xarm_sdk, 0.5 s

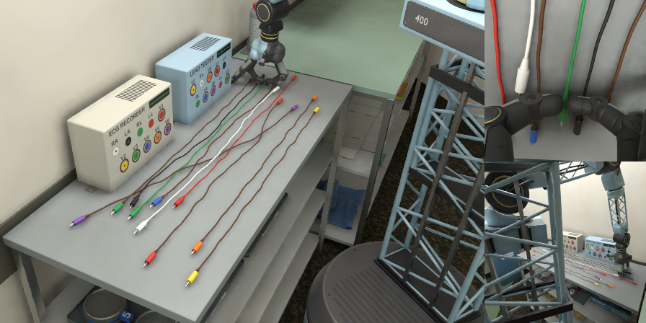R 176 -663 7, -4 -12 -99, 68 -73 6, 2, tips 0 -14 157, 30 112 167, 0 11 159, -30 108 170. Base. Camera 1052 678 790, -42 -70 -57, -87 49 4
arm.set_servo_cartesian([175.9, -663.0, 6.5, 176.6, 6.4, 42.7])
arm.set_gripper_position(13)
arm.move_thumb(0.0, -14.2, 156.8)
arm.move_index(30.3, 112.3, 167.3)
arm.move_middle(0.0, 11.4, 159.2)
arm.move_ring(-30.3, 107.9, 170.3)
base.move(0.0, 0.0, 0.0)

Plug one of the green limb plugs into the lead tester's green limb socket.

arm.set_servo_cartesian([175.7, -661.9, 21.1, 177.3, 6.5, 42.7])
arm.set_gripper_position(0)
arm.move_thumb(0.0, -1.2, 148.9)
arm.move_index(30.3, 103.7, 172.8)
arm.move_middle(0.0, -10.6, 145.2)
arm.move_ring(-30.3, 103.9, 173.4)
base.move(0.1, 0.0, 0.0)
